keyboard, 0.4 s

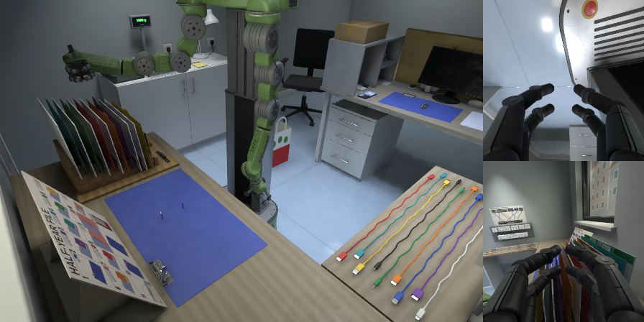R -634 371 1183, 51 0 -86, -86 7 -51, 5, tips 18 -11 147, 18 11 147, -18 11 147, -18 -11 147. L 129 1082 1271, 29 94 19, -59 2 81, 29, tips 18 23 146, 18 -22 147, -18 -22 147, -18 22 147. Base. Camera 1576, 1 55 84, 100 -1 0

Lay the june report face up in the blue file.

R> a1 f1 L> a1 B 26 -88 6.6
